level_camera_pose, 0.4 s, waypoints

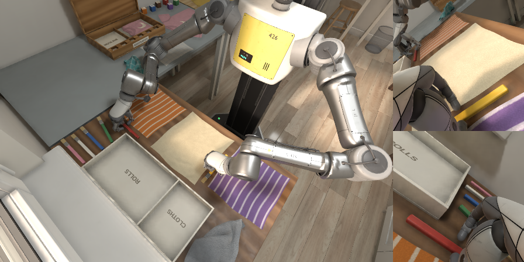R -286 766 527, 0 100 1, -66 0 -75, 11, tips 17 31 122, 18 70 123, 7 47 80, -11 43 71. L 123 767 331, 0 100 0, 75 0 -66, 8, tips 17 -33 122, 18 -69 124, 7 -47 80, -11 -43 71. Base. Camera 774, 5 83 56, 100 -6 0
R428692382500600501434500425011t500500500i500500500m500500500r500500500 L531692333500600500575500434008t500500500i500500500m500500500r500500500 B500500500

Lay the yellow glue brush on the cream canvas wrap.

R428693382500600500434500425011m500500499r499500500 L531693333500600500575500434008r500500499
